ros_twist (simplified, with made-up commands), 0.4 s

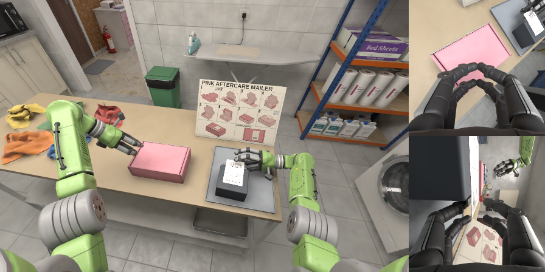R 560 -140 903, 16 98 -14, 2 14 99, 23, tips 18 -19 147, 18 19 147, -18 19 147, -18 -19 147. L 555 274 983, 17 -55 -82, -72 -63 27, 0, tips 18 7 146, 18 -6 146, -18 -7 146, -18 6 146. Base. Head 0 46. Camera 114 1 1517, 69 1 -72, 1 -100 0

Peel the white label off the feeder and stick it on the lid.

right_twist: {linear: {x: 0.000, y: 0.000, z: 0.000}, angular: {x: 0.00, y: 0.00, z: 0.00}}
right_gripper: {position: 0.006}
right_thumb: {thumb_x: 0.000, thumb_y: 0.013, thumb_z: 0.000}
right_index: {index_x: 0.000, index_y: -0.011, index_z: 0.000}
right_middle: {middle_x: 0.000, middle_y: -0.011, middle_z: 0.000}
right_ring: {ring_x: 0.000, ring_y: 0.013, ring_z: 0.000}
left_twist: {linear: {x: 0.000, y: 0.000, z: 0.000}, angular: {x: 0.00, y: 0.00, z: 0.00}}
left_gripper: {position: 0.000}
left_thumb: {thumb_x: 0.000, thumb_y: 0.000, thumb_z: 0.000}
left_index: {index_x: 0.000, index_y: -0.004, index_z: 0.001}
left_middle: {middle_x: 0.000, middle_y: 0.000, middle_z: 0.000}
left_ring: {ring_x: 0.000, ring_y: 0.000, ring_z: 0.000}
cmd_vel: {linear: {x: 0.000, y: 0.000}, angular: {z: 0.000}}
head: {pan: 0.00, tilt: 0.00}
